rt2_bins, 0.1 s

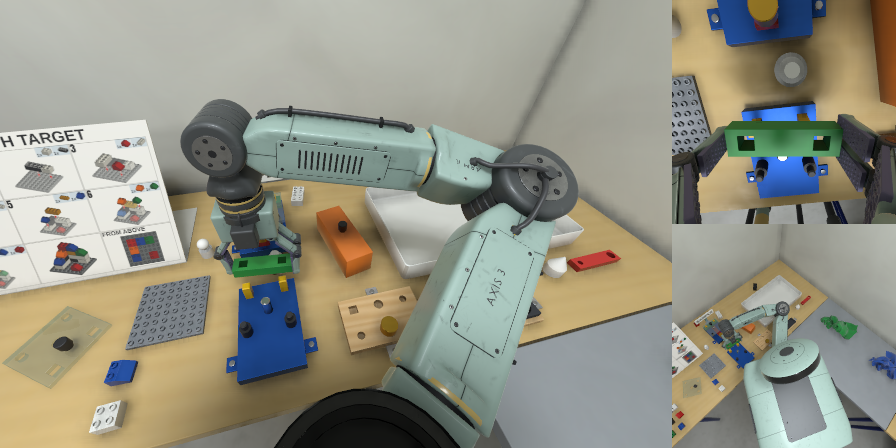R 482 227 92, 1 -1 -100, 39 -92 1, 103. Base. Camera 234 22 485, 69 19 -70, 27 -96 0

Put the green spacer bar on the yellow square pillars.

0 126 128 122 128 128 134 57 128 128 128
